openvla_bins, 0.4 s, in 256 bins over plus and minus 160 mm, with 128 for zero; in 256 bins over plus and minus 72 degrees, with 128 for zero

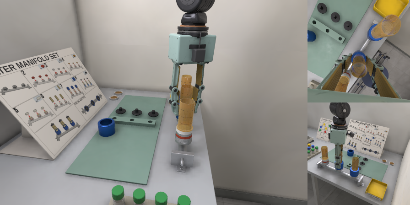R 111 14 630, -1 91 42, 96 -10 25, 58. Camera 389, 2 -90 -43

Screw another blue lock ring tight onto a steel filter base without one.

128 128 128 126 185 154 71
